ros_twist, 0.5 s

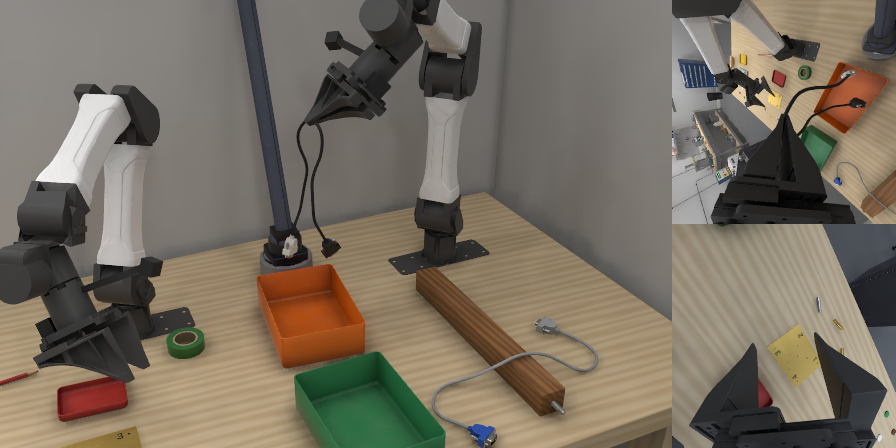R 314 -327 111, 52 23 -82, 83 -36 42, 75. L 152 6 366, -4 -73 -69, 0 69 -73, 3. Camera 1200 -385 759, -82 34 -46, 39 92 -2

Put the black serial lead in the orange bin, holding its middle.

right_twist: {linear: {x: 0.000, y: 0.000, z: 0.000}, angular: {x: 0.00, y: 0.00, z: 0.00}}
right_gripper: {position: 0.075}
left_twist: {linear: {x: -0.018, y: -0.017, z: 0.003}, angular: {x: 0.00, y: 0.05, z: -0.04}}
left_gripper: {position: 0.000}
